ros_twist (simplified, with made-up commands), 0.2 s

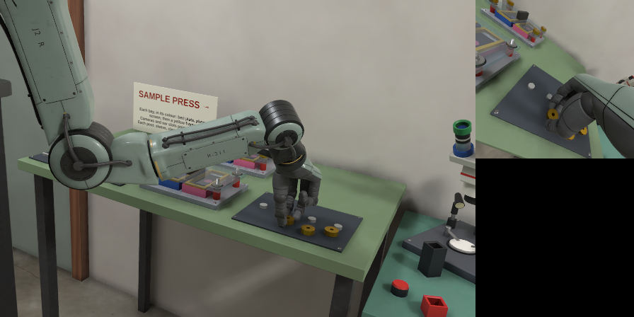R 403 -399 20, 2 0 -100, 96 -26 2, 22, tips 19 33 149, 31 73 150, 8 75 150, -13 49 79. Camera -491 -542 431, 91 27 -31, 31 -95 8

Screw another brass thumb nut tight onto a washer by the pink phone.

twist: {linear: {x: 0.000, y: 0.000, z: 0.000}, angular: {x: 0.00, y: 0.00, z: 0.00}}
gripper: {position: 0.007}
thumb: {thumb_x: -0.001, thumb_y: 0.010, thumb_z: -0.001}
index: {index_x: 0.000, index_y: 0.000, index_z: 0.000}
middle: {middle_x: 0.000, middle_y: 0.000, middle_z: 0.000}
ring: {ring_x: 0.000, ring_y: 0.000, ring_z: -0.010}
